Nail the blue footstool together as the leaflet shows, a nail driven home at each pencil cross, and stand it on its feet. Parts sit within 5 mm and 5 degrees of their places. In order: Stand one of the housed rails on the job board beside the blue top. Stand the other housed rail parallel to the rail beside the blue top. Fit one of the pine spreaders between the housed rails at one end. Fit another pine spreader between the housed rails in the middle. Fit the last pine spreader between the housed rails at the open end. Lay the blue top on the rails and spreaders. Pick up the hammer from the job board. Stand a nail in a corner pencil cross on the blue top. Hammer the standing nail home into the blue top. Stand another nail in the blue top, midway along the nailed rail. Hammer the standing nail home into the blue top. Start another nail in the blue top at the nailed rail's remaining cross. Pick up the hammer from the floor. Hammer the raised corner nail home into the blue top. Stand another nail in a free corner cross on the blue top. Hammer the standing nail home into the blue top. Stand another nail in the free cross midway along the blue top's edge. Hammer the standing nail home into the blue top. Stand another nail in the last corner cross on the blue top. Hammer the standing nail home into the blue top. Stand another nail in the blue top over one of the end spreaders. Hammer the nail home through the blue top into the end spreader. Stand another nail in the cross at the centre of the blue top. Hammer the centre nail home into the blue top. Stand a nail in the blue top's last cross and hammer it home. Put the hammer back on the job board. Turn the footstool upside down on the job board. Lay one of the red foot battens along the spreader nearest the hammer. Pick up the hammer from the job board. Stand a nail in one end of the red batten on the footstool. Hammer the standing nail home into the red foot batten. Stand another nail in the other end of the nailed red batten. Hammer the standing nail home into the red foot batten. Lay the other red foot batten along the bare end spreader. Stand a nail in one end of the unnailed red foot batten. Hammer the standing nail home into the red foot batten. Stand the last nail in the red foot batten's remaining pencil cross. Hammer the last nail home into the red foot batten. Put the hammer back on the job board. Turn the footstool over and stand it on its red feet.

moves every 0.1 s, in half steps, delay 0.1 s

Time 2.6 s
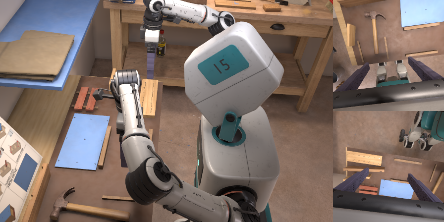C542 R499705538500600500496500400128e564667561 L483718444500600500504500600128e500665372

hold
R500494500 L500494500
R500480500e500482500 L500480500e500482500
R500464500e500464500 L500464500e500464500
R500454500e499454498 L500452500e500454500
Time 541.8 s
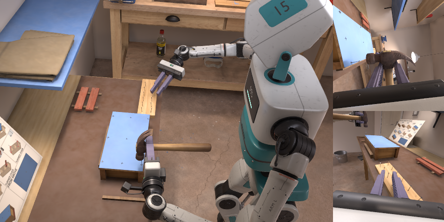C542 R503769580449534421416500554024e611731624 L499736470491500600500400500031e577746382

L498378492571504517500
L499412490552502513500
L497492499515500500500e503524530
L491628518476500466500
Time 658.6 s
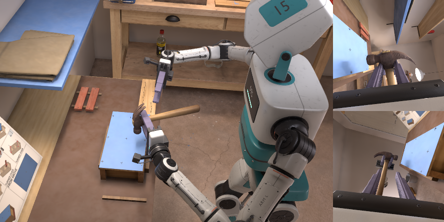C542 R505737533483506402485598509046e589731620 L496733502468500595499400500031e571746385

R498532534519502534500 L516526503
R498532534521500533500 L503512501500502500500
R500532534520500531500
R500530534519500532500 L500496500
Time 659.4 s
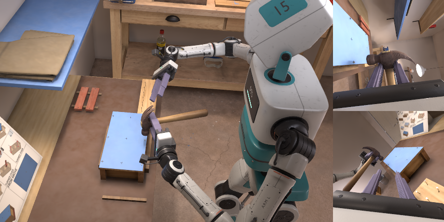C542 R505751548474524407441573535046e597729623 L500737502470500596500400500031e573748386

R499530536520500531480
R498530534519502532500
R498530534519502532478
R498528534519500532500
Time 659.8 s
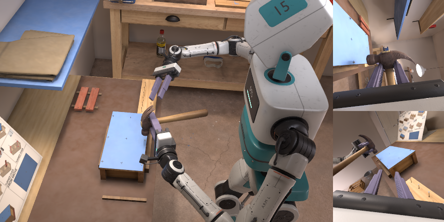C542 R504757556466530411426550545024e602728625 L500737502470500596500400500031e573748386

R497528537519500532500e521490506
R497530537520502531500e521490506
R498530534520502531500
R500528534519500532500
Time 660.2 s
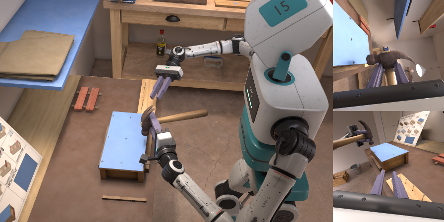C542 R504764563458534416418524551024e607727625 L500737502470500595500400500031e573748386

R498524532515500529500
R498520526514502523500
R499514515509502516500
R500506506504500507500
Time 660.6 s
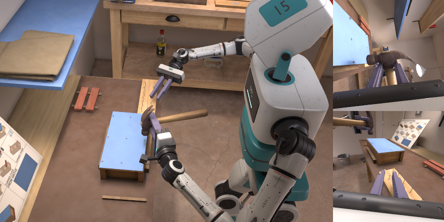C542 R503769570450534420415501553024e610728625 L500737502470500596500400500031e573748386

hold
hold
hold
L502460499521502525500
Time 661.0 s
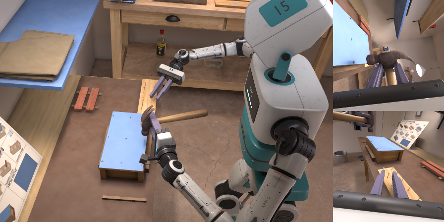C542 R503769570450534421415499553024e610729625 L500737502470500595500400500031e573748386

L503428497535502545500
L503448495527500531500
L498504501508498504500
L488642516482500457500
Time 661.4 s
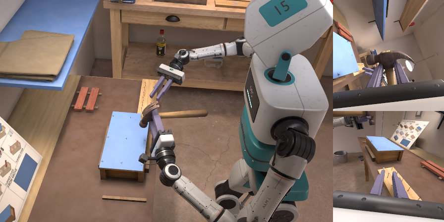C542 R503769570450534421415499553024e610728625 L500729502473479594520403484031e579759397

L484732524467500429500e489482478
R500500500 L497548503493500485500e497494490
L512360477517498547500e506508506
L510332478526500550500e504514518
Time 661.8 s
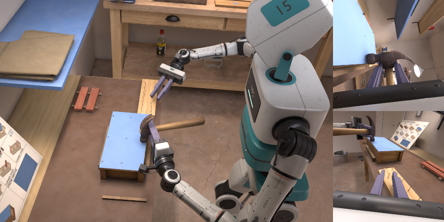C542 R503769570450534421415500553024e610729625 L499738503471485595511401487030e579759396

L508442493507500517500
L492632515482500462500
L483730524467500431500
L497546503496500487500e501498496
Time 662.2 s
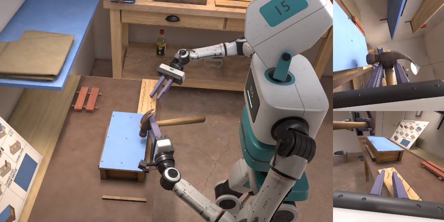C542 R503769570450534421415499553024e610728625 L498749505471494595496400493032e578758396

L512360479519498546500e506508506
L509332481525500551500
L508440493505500517500
L494632514481500460500
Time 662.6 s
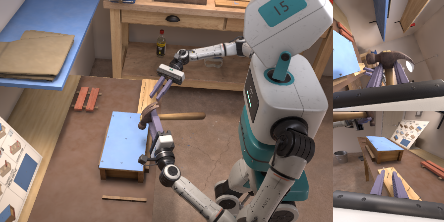C542 R503769570450534421415499553024e610728625 L500730502473480594519403485031e579759396

L482728523467500431500e490482482
L497546503496500487500e499496496
L512360479519498546500e507510508
L510332484525500551500
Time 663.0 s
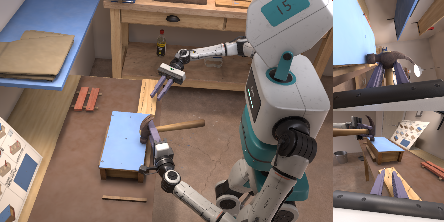C542 R503769570450534421415500553024e610729625 L499738503471484594511401487031e580759396

L509438495505500517500
L494632514481502460500
L482730523467500431500e491482484
L495548504494500487500e501496496
